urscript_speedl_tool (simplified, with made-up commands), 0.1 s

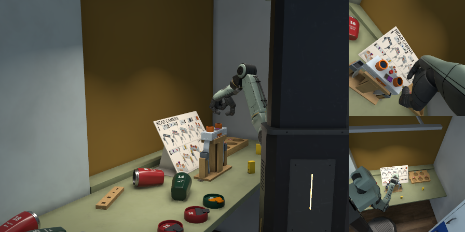R 239 256 1644, 12 94 30, -84 -6 54, 14, tips 22 33 128, 23 79 130, 8 53 89, -14 48 79. Base. Camera 1327, 0 16 99, 100 1 0

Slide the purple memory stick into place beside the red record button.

speedl(in_tool([0.084, 0.039, 0.083, -0.16, 0.12, 0.17]), a=5)
rq_move(226)
set_thumb([0.000, 0.000, 0.000])
set_index([0.000, 0.000, 0.000])
set_middle([0.000, 0.000, 0.000])
set_ring([0.000, 0.000, 0.000])
set_base([0.000, 0.000, 0.00])
